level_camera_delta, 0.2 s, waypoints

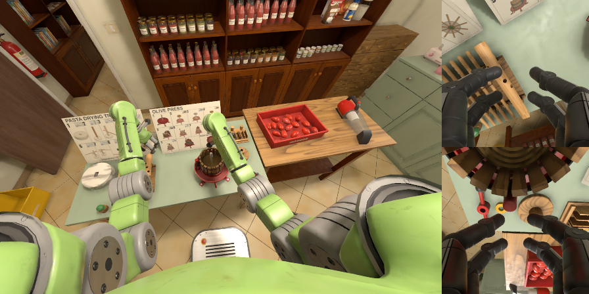R 57 675 428, 33 94 7, -26 2 97, 27, tips 19 -20 146, 18 23 146, -18 18 146, -18 -19 146. L -377 651 429, 1 100 0, 95 0 -31, 34, tips 19 25 146, 18 -25 147, -18 -25 146, -18 25 146. Base. Head -5 56. Camera 859, 0 83 56, 100 0 0

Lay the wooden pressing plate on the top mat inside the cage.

R535525537491477516517t499491501i500508500m500511500r500490500 L500500500500500500500t500500500i500500500m500500500r500500500 B500500500 E501500
